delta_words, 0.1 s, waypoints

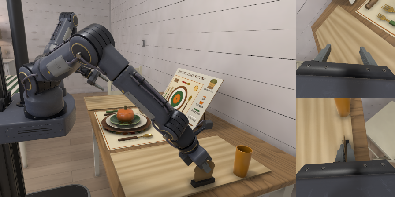R 212 407 585, 58 79 23, 36 0 -93, 6. L -310 326 1454, 80 57 19, -21 56 -80, 79. Base. Camera 478, 1 28 96, 100 -4 0

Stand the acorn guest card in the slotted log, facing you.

R left 1 down 1 near 1 close 6 L right 0 tipaway 0 B500500500
